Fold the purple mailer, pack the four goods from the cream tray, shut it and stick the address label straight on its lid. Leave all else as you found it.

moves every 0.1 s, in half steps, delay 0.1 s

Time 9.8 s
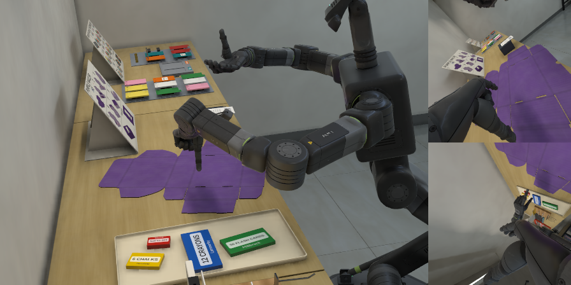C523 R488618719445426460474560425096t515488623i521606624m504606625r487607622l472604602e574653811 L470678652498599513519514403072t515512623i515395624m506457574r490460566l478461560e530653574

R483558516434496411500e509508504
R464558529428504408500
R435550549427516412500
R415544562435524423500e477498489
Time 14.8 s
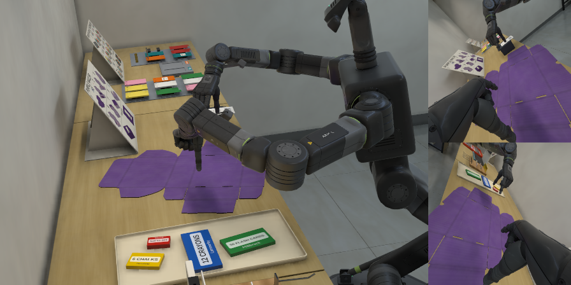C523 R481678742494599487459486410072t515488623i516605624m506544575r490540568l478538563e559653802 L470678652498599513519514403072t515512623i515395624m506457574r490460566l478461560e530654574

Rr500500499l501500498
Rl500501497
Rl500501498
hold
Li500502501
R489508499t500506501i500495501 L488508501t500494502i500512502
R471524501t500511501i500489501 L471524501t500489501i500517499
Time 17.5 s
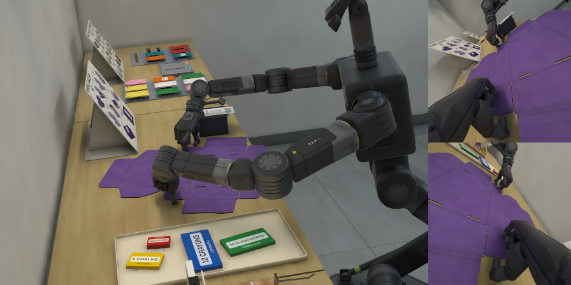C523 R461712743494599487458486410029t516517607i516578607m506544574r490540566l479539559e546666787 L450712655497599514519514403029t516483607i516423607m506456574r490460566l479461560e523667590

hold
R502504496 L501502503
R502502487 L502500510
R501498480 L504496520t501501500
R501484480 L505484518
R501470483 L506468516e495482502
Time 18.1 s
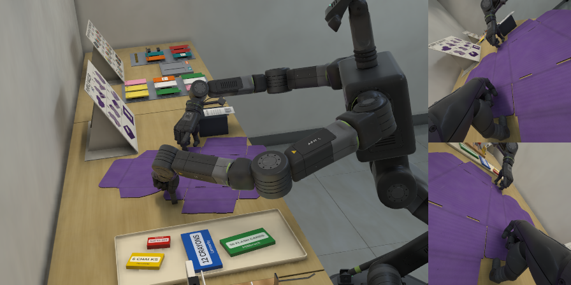C523 R460711741495599488458487410032t515514608i516578607m506544574r490540566l479539559e545666787 L450711656497599513519513403032t515486608i516423607m506456574r490460566l479461560e522667591

R501452479 L506452520t501498499
R502444472498502499500t501504499 L509442528502498501500t501496499
R498442457498506499500t502504498 L508442544503494499500t502495498
R494450444498512499500t502505498 L506450556503488499500
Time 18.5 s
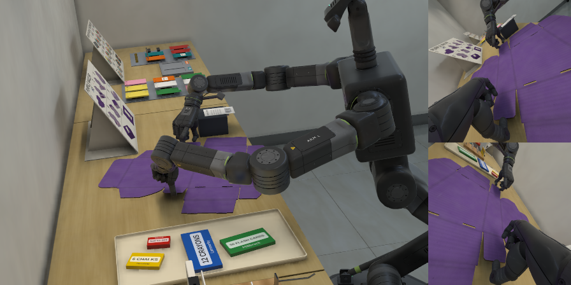C523 R460703739494599488457487411033t514513608i516578607m506544574r490540566l479539559e544662787 L450702658496599513520514403033t514487608i516423607m506456574r490460566l479461560e521662591

R491468431497518501500t503506498 L507468570501482498500t503494498
R488492423498526499500e488488488 L505494578501474498500
R484520422500532500500t503504499 L504520580501468498500t502497499
R482544425500534500500t503500500 L502544574500466500500t502500500e493502514
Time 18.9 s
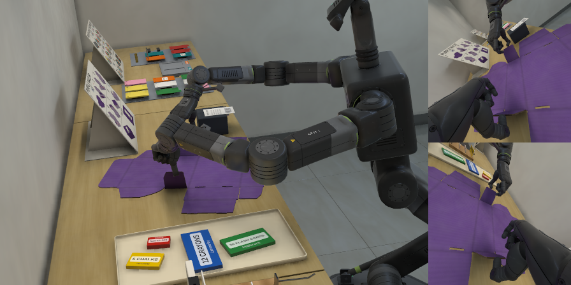C523 R458693725492599489443486419024t516522605i516578607m506544574r490540566l479539559e542657784 L452693673494599513536514408024t517478605i516423607m506456574r490460566l479461560e519658595

R483564439498536499500 L498564561500464500500t501504501
R482554449497536501500t500495501 L495552553504464502500t500504501
R494540466499532502500t499497501 L502540534502470501500t499503501
R501530479499522502500t499497501 L508530521502478501500
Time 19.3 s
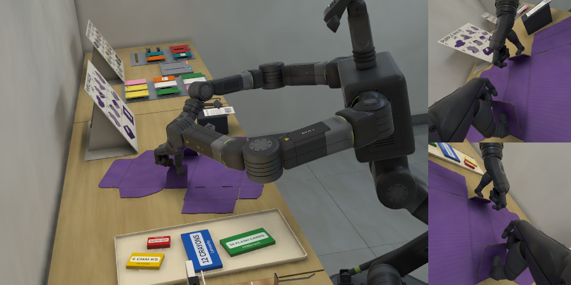C523 R454705716491599491427487433028t517518606i516578607m506544574r490540566l479539559e540660781 L450705682492599511555514417028t517482606i516423607m506456574r490460566l479461560e518660598

R503524488499514502500t499498501 L506524512501484503500t499502501
R501518494499508502500 L501518507
R500508496500504500500t499499500 L500506504500496500500
R501500498500502500500
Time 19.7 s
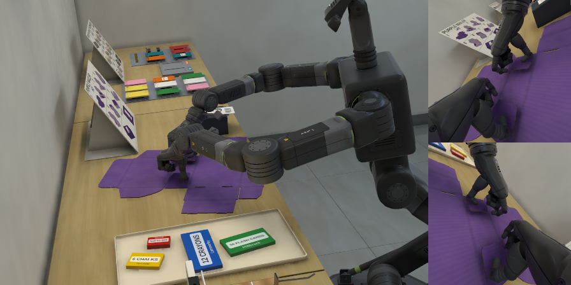C523 R454709714489599491421486440030t516516607i516578607m506544574r490540566l479539559e540661781 L450709684491599511562514423030t516484607i516423607m506456574r490460566l479461560e518661599

L503498499
R502498501
hold
hold
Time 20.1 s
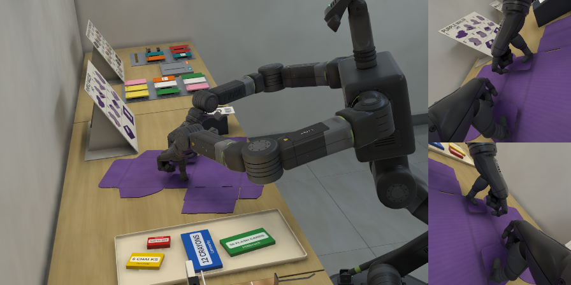C523 R454709714489599491421486440030t515516607i516578607m506544574r490540566l479539559e540661781 L451709684491599511563514423030t516484607i516423607m506456574r490460566l479461560e518661599

Lt500500499
R502500501
Rt501500500
hold
hold
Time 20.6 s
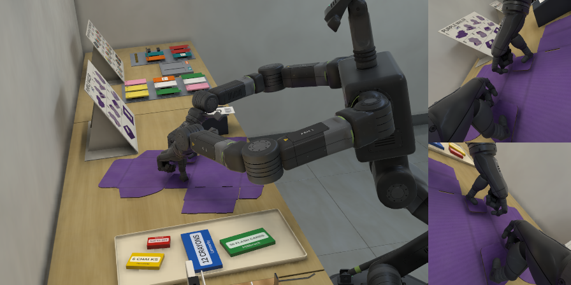C523 R454709714489599491421486440030t516516607i516578607m506544574r490540566l479539559e540661781 L451709684491599511563514423029t516484607i516423607m506456574r490460566l479461560e518661599

hold
R506466507500486500500 L503468495500512500500
R510436516500472500500 L505440485500526500500
R512418530499464502500e505472513 L505424471501534503500
R515426538500464500500 L506432461500534500500
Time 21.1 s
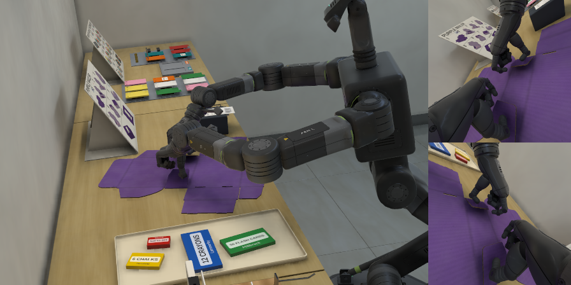C523 R455702716490599490429486431030t516516607i516578607m506544574r490540566l479539559e540658782 L451702683492599512554514417029t516484607i516423607m506456574r490460566l479461560e518658597

R520430547500466500500 L504434453500532500500
R530440550500470500500 L509436453500530500500
R553454561500478500500 L530450441500524500500e514482460
R576466567500486500500 L551464429500516500500
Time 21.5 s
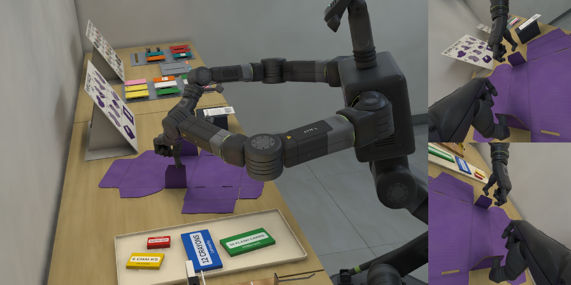C523 R461688727492599488447486417030t516516607i516578607m506544574r490540566l479539559e544655788 L453688672494599514533515407029t516484607i516423607m506456574r490460566l479461560e520655592

R592482568501490498500 L560480416500510500500
R595494565e577498570 L557488412501508498500
R597508562501496498500 L547504407499506497500
R598516560 L538516405
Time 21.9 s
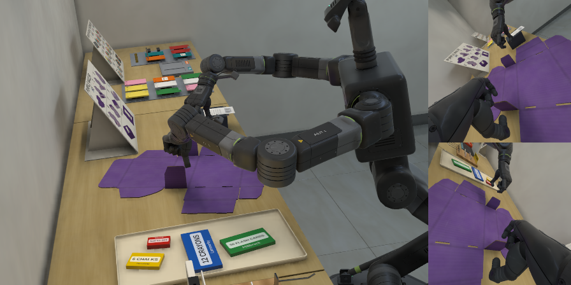C523 R477686739493599488450486414030t516516607i516578607m506544574r490540566l479539559e560655803 L463686657495599514528515405029t516484607i516423607m506456574r490460566l479461560e529655576

R594522558499498497500 L533528407
R583526557499498497500 L530532414501502498500e548508450
R567534559 L524540421
R551546560 L520550430
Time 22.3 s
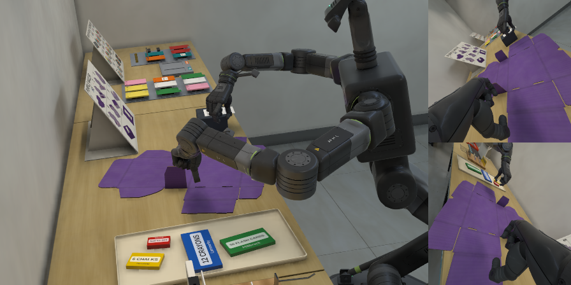C523 R494690750493599488452486413030t516516607i516578607m506544574r490540566l479539559e578656812 L469691639496599514526515405029t516484607i516423607m506456574r490460566l479461560e539657565

R533564551 L514566451
R519574540 L507574472
R509574524 L503570488
R504564511 L500556496
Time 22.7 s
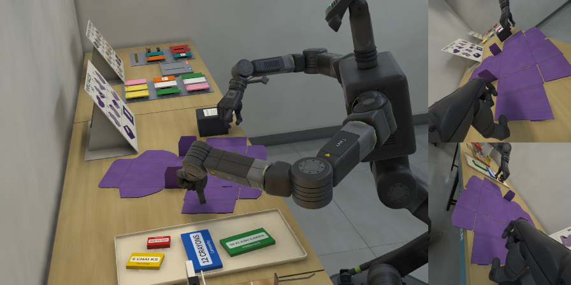C523 R500703760494599488452486413030t516516607i516578607m506544574r490540566l479539559e585659814 L471704631496599514526515405029t516484607i516423607m506456574r490460566l479461560e544663562

R502546501 L502538501
R501530498 L504524502
R501512498 L504510502
hold
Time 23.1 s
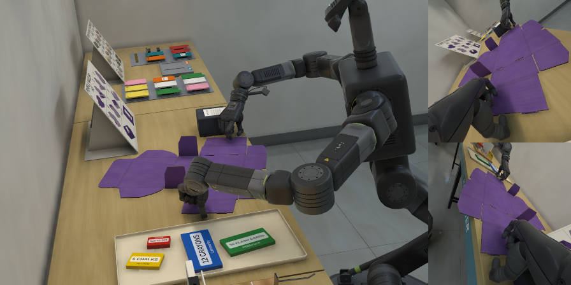C523 R500712760494599488452486413030t516516607i516578607m506544574r490540566l479539559e585661814 L472712631496599514526515405029t515484607i516423607m506456574r490460566l479461560e544665562

Lt501500500
L500502500
Lt501501500
R501504494 L502502505500500500500
R501504485t499500500e494496499 L503502512
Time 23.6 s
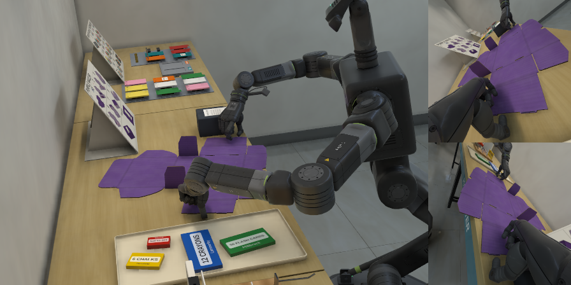C523 R500712760494599488452487413030t516516607i516578607m506544574r490540566l479539559e585661814 L471712631496599514526514405029t516484607i516423607m506456574r490460566l479461560e544665563

R500504482 L504502515
R500502487 L502500510
R500492491 L502490505t501500500e498490499
R500474491t501501500 L504472506
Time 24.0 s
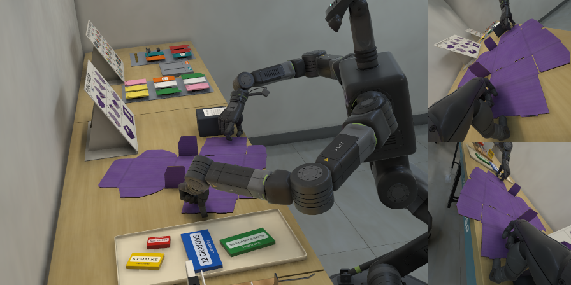C523 R500712759494599489452487413031t515515607i516578607m506544574r490540566l479539559e584661813 L472711632496599513526514404031t515485607i516423607m506456574r490460566l479461560e543664563

R502472496 L502470501
R506490507t502502499 L503492493
R506514510 L502514487t501498499
R502522505 L501522494
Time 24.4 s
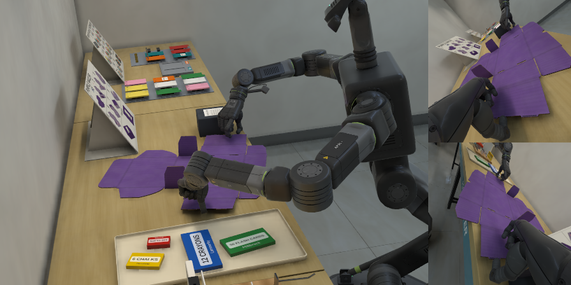C523 R500709759494599488452486413030t516516607i516578607m506544574r490540566l479539559e584660814 L472709632496599514526514404030t516485607i516423607m506456574r490460566l479461560e544663562

R500516496 L500514504
R499504488t499500500 L503506512
R500496487t499499500 L503494512
R501486489 L503484508t500501500
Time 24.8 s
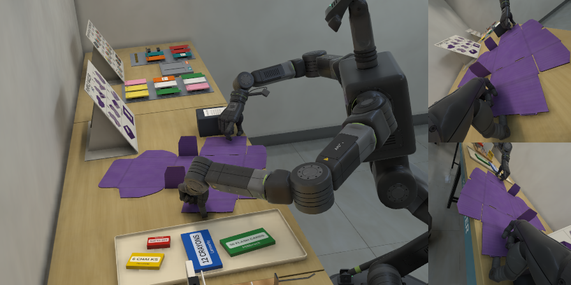C523 R500712759494599488452487414030t516516607i516578607m506544574r490540566l479539559e584661813 L472712632496599514526514405029t516484607i516423607m506456574r490460566l479461560e543664563

R500472491 L503470508
R501460489 L505460509
R502454481 L506454516t501499500
R500452471t501502499 L506454525
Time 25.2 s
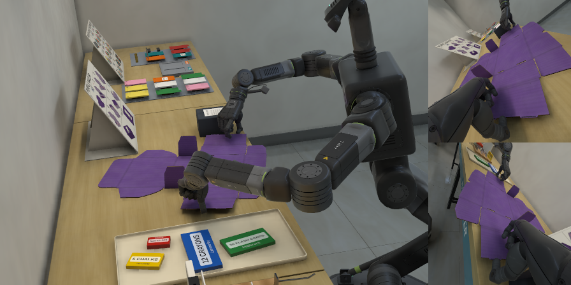C523 R500707758494599488452486413031t515515607i516578607m506544574r490540566l479539559e584659814 L472706633496599514526514405031t515485607i516423607m506456574r490460566l479461560e543662563

R498452463 L506456534
R496456456t502503499 L507460541t503498499
R496464454 L508466544t503497499
R496476452 L509476546t503497499e482488514
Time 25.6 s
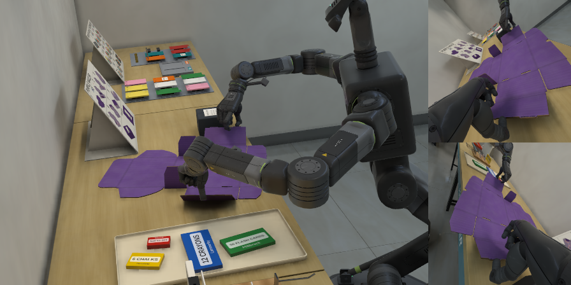C523 R499698752494599488452487413031t515515607i516578607m506544574r490540566l479539559e580658813 L472698639496599513526514405031t514485607i516423607m506456574r490460566l479461560e540660565

R497488459t502503499 L506488538
L505498522t503498499
R500498491
R504494497499500502500
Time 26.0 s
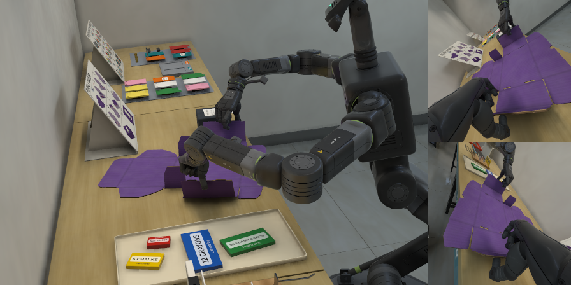C523 R498696746494599488452487413028t517518606i516578607m506544574r490540566l479539559e577658812 L473696645496599513526514404028t517483606i516423607m506456574r490460566l479461560e538659566

Rt500499500 Lt501500500
Lt500501500
R503502512 L500500487
R504510537t499499500e519496507 L497508454t499501500
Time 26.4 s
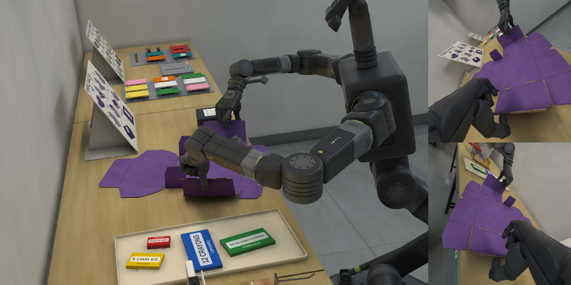C523 R498696746494599487452486413029t517517607i516578607m506544574r490540566l479539559e578658812 L473696644496599514526514404028t517483607i516423607m506456574r490460566l479461560e539659566

R509518560e530492512 L498514430t499501500
R516522568e538496514 L505516425
R530514548 L531508444
R550490515 L570488469
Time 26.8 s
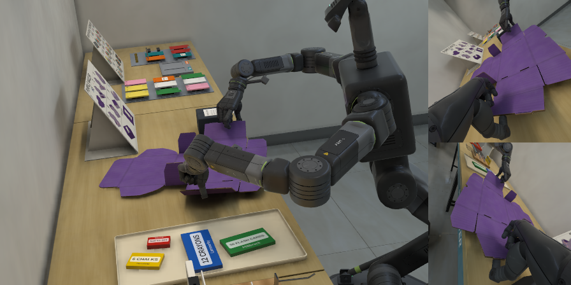C523 R501699757494599487452486413029t516516607i516578607m506544574r490540566l479539559e585657815 L473699632496599514526514405029t516484607i516423607m506456574r490460566l479461560e545660560

R564478477500498500500 L603478498
R569488449500494500500 L614486517500504500500
R554510433500492500500 L606504533500506500500e549484472
R530528428500494500500 L584516542501506498500
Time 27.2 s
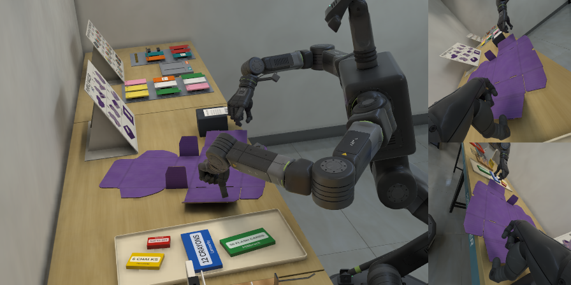C523 R513697752493599487454486412029t516516607i516578607m506544574r490540566l479539559e592655816 L493696632496599514525514404029t516484607i516423607m506456574r490460566l479461560e558656552

R512538428500494500500 L563526554501506498500
R505546438 L540542565501506498500
R503546453500496500500 L524552567500506500500
R500538476 L512550545500504500500
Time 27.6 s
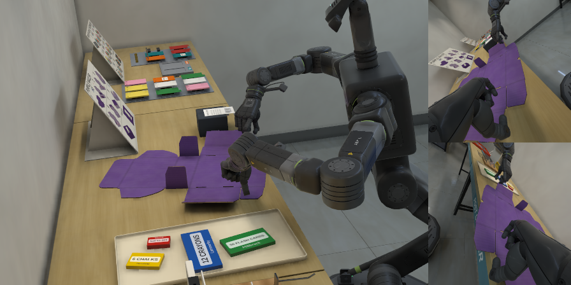C523 R515707738494599488457486411029t516516607i516578607m506544574r490540566l479539559e586659814 L504705645497599514521514403029t516484607i516423607m506456574r490460566l479461560e556659553

R502530492500498500500 L505540522
R504524497 L504532506
R503516499 L504520502
L503510499
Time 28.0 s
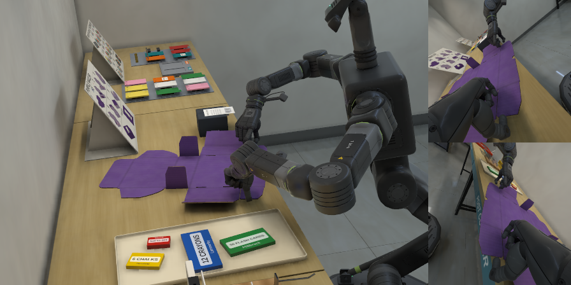C523 R515712736494599487458486410029t516516607i516578607m506544574r490540566l479539559e585661814 L505711648497599514520514403029t516484607i516423607m506456574r490460566l479461560e554662555

hold
R500500500
Lt499501500
hold
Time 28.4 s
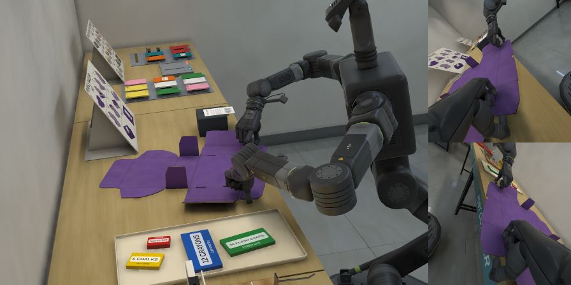C523 R515712736494599487458486410029t516516607i516578607m506544574r490540566l479539559e585662814 L505712648497599514520514403029t516483607i516423607m506456574r490460566l479461560e554662555

hold
R503496488 L505500509
R503492479 L507498517
R502480481 L507486517t500501500
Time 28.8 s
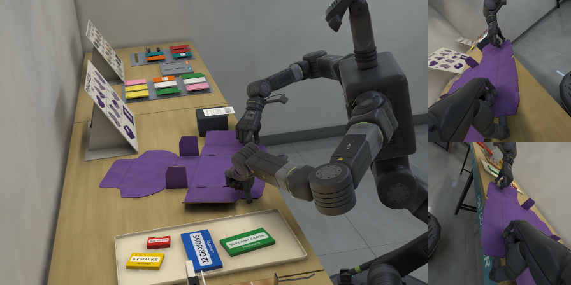C523 R515712735494599488458487410030t515515607i516578607m506544574r490540566l479539559e584662814 L505711649497599513520514403031t515485607i516423607m506456574r490460566l479461560e553662555

R502468486e490488498 L507470514
R502456481e487484498 L505454518t502498499
R501448474t502503499 L506446525t502496499
R498446462498504499500 L506446538502494501500t503495498
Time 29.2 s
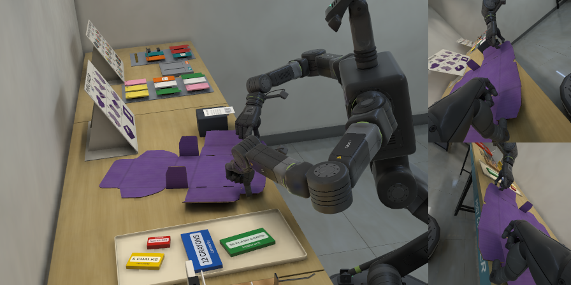C523 R515703732494599488458487410032t514514607i516578607m506544574r490540566l479539559e583659813 L506703652497599513520514403034t514488609i516423607m506456574r490460566l479461560e552660556

R494450448498512499500t503504499 L506448552502488501500t503494497e466484521
R490466438498520499500 L506464567503482499500t504493497
R487488430498526499500t504505498 L506488576501476498500t504493497
R486514427498530499500 L503518577501470498500
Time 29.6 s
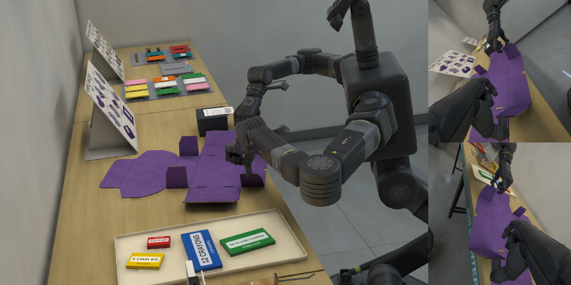C523 R513698720494599489446487417028t517518606i516578607m506544574r490540566l479539559e574658810 L507697664495599512533513406026t517481606i516423607m506456574r490460566l479461560e544658561

R484516432499534502500 L500520571502464501500t501499499
R488526441499536502500 L502526561502462501500t499503501
R491536449499536502500 L503536550502462501500
R493540463499532502500t499498500 L501540536502468501500t498503501
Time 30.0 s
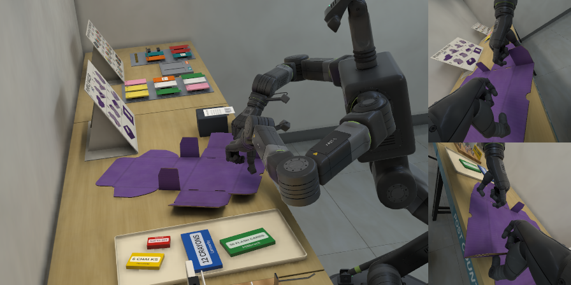C523 R510703710491599490430487430027t518519606i516578607m506544574r490540566l479539559e564663804 L506702674493599511552513416028t517482606i516423607m506456574r490460566l479461560e535664571

R493538477499524502500t499498501 L500538522501476503500
R496528489499516502500t498498501 L499526511501484503500
R501520494500510500500t499498501 L501518507
Rt499498500 L501508503500496500500
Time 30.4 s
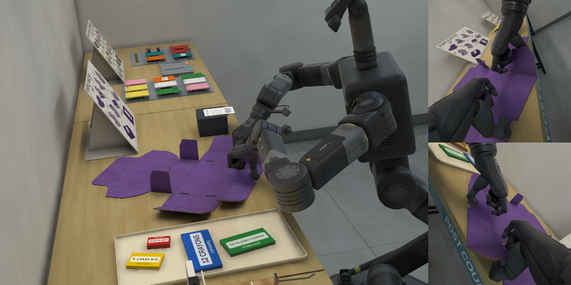C523 R509709707489599491421486440030t516516607i516578607m506544574r490540566l479539559e561669800 L506709678491599511562515423029t516483607i516423607m506456574r490460566l479461560e533669575

hold
hold
hold
R504470506500488500500t500505499i500495500 L503468493500512500500
R507442512500476500500e510450520 L503438484500526500500
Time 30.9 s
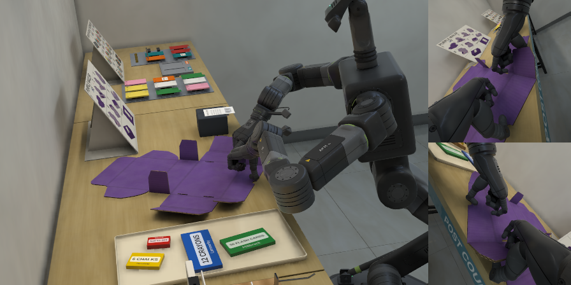C523 R509709707490599491421486440030t516516607i516578607m506544574r490540566l479539559e561668801 L506709678491599511563514423029t516483607i516423607m506456574r490460566l479461560e533669574

R510428525499468502500i501495500 L503424470499534502500
R513434533500466500500t501504500i501495500 L505432462500536500500
R512436539500466500500i501495500 L504436460500536500500
R515438538502466501500i500495500 L498438468498534499500
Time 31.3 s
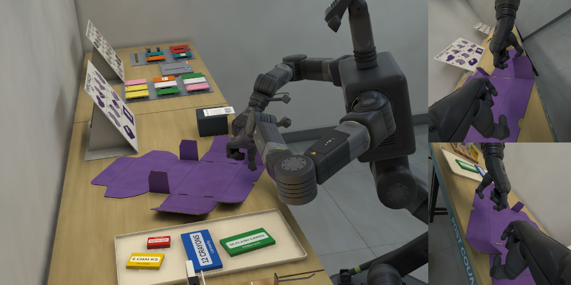C523 R511695713491599489438486423020t516522606i517570607m506544574r490540566l479539559e567657807 L507694671493599513541514410029t516483607i516423607m506456574r490460566l479461560e537659567

R529454532503468504500i500495500 L487452494498534499500
R545474526506468505500t500503500i500495500 L476470522496534498500e466484535
R558490523509470509500t501503500i501495500 L466486544495536497500
R561496520511470510500t501504500i501495500 L461492554496534500500
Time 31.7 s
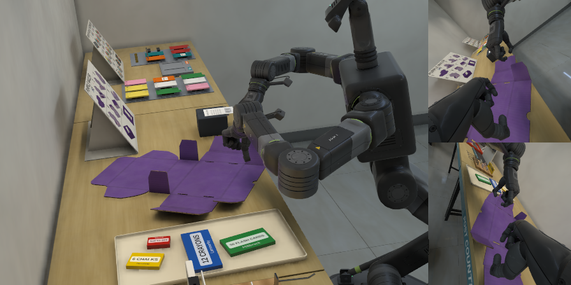C523 R519688719489599491457487411014t517525606i518564608m506544574r490540566l479539559e574654811 L502687673497599511519512402029t516483607i516423607m506456574r490460566l479461560e532655572

R560502513510470511500t501504500i501495500 L456504563497530501500
R550508506507472512500t500504500i500495500 L454512569497526501500
R542520500507474512500t500504500i500495500 L453520571497522501500
R533528496506478512500t500504500i500495500 L455522567498520504500
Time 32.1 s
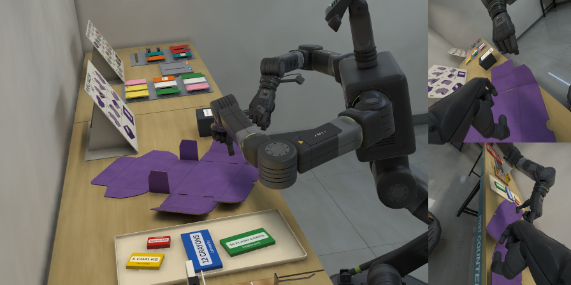C523 R529690721482598494476490403007t517530606i518559608m506544574r490540566l479539559e581654813 L493689686500600510500510400029t516483607i516423607m506456574r490460566l479461560e522657588

R522524495505484509500t500504500i501495500 L466520553498514504500
R515514496502490505500t500504500i501495500 L480512533499508502500
R508506497t500504500i501495500 L491504514501504503500
Rt500504500
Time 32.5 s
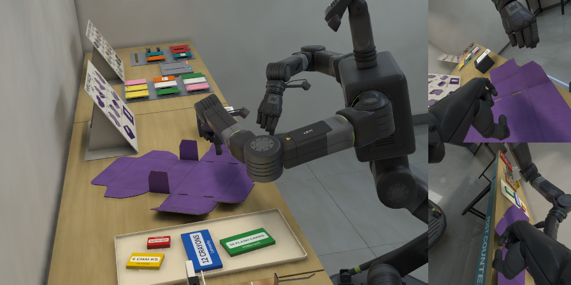C523 R532694721479598494484491402000t517534607i519553608m506544574r490540566l479539559e583655814 L488693694499600509492509401029t516483607i516423607m506456574r490460566l479461560e518659598

Rt500504500
Rt500504500
Rt500504500
Rt500505500
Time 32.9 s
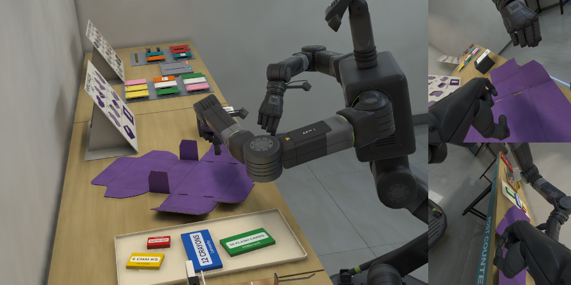C523 R532694721479598494484491402000t517540607i520552609m506544574r490540566l479539559e583655814 L488693694498600509492509401029t516483607i516423607m506456574r490460566l479461560e518659598

Rt500502498i500498498
R502496496t500503497i500496497m500500497r500500497l500500498 L502498496
Rt500502498i500497498l500500497
Rm500500497r500500497
Rt501502499m500500497r500500497l500500498 L501496498
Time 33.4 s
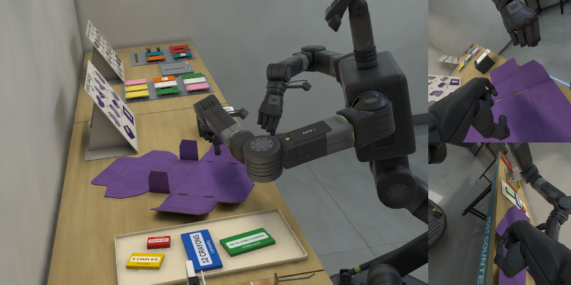C523 R532694720479598494484491402000t517540606i519551608m506544571r490540563l479539557e582655814 L488693694498600509492509401029t516483607i516423607m506456574r490460566l479461560e518659598

Rm500500497r500501498l500501498
Rr500501498
Rr500501499 L501498498t504499502i500497502m500500501
Rt500502499 Lt527485504i500481507m500501515r500501505l500500501
Lt547465497i503460505m498471545r498491535l500500514
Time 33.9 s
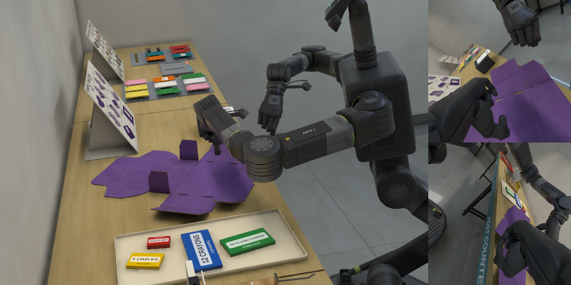C523 R532694720479598494484491402000t518540606i519551608m506544569r490541561l479540555e582655814 L487692694498600509492509401029t518483608i516421609m506457575r490460566l479461560e518659598

Lt549446483i505445491m497419544r494449554l492479540
Lt526437469i508459488m499398515r493405532l481436537
Lt498444467i509475485m501422487r494411501l480420511
Rt500501499 Lt485464479i506490492r498444478l486442489
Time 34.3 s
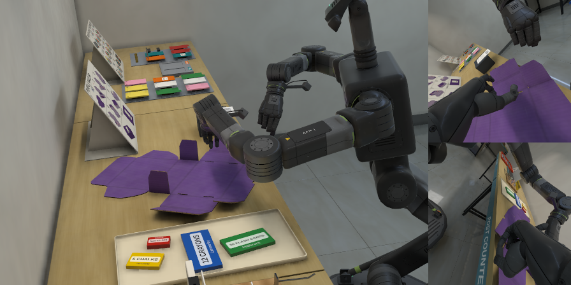C523 R532694720479598494484491402000t517540606i519551608m506544569r490541561l479540555e582655814 L487692694498600509492509401038t572413583i524362602m504360614r483377614l462405603e518659598

Lt485482489i503495495m500490491l497476486
Ri500499499 Lt491495499m500494493r500491492l501492493
R497490492499506497500t500499500i500502500 L492498474l502495496
R488476483494516490500t499491502i498512501m500500502r500500502l500500502 L475498432t498500501i500500499l501496496e514498460
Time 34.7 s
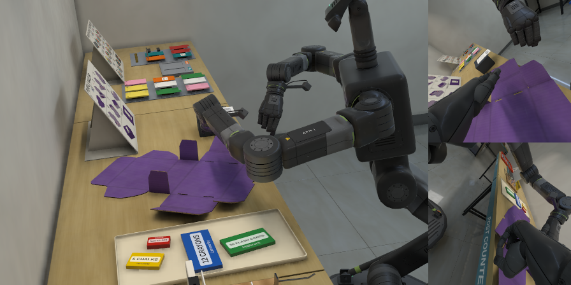C523 R532694720479598494484491402000t517539606i519551607m506544569r490541561l479540555e582655814 L487692694498600509492509401028t557396574i526358599m504349604r482356599l459380588e518659597

R477464474490526484500t499482502i498520501m500499504r500500504l501498503 L462500398i500500499e523498442
R471464468489530481500t498479501i497522500m500500505r500500505 L458502389i500501500e527500444
R465472466489530481500t499485499i498517499m500499503r500500502l500499502 L460502397i501497496e524504454
R459482465490530484500t499492499m500500502r500500501 L465502406e520502463
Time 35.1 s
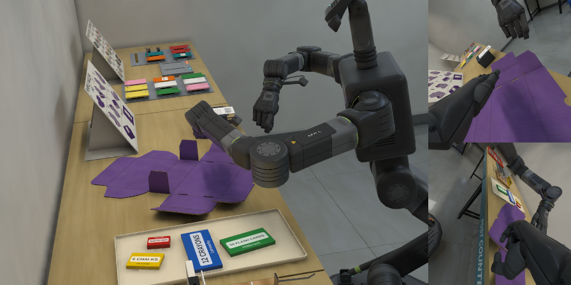C523 R526688714489599490464487408026t516518607i516575608m506543573r490541565l479538558e574654810 L479693673498600510492509401027t556396574i526361602m504347602r482355598l460377585e523659586

R450490461493522488500t500497500r500500501l500501501 L470506415498502499500e517502468
R438494453496514494500e429498459 L470506419e517500475
R426500445t501500500i500499500e422500450 L474506425i500497496
R417502441499504502500i500499500e421502442 L477508432i500501500
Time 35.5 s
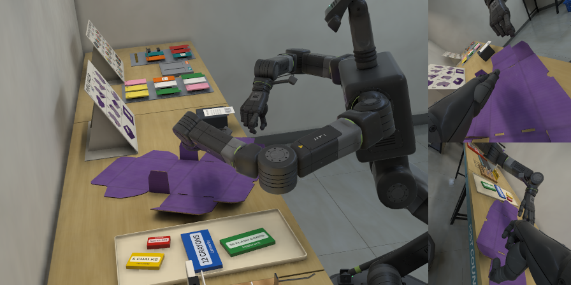C523 R514687705494599488453487413030t516516607i516578607m506543574r490541566l479539559e560654803 L473694657498600509491509401028t556396574i527359601m504347602r482355598l460377585e527660580

R420506444 L483512439i500497496
R431508454499504502500 L486518447
R447520466 L487532454
R466542477 L488554459500498500500
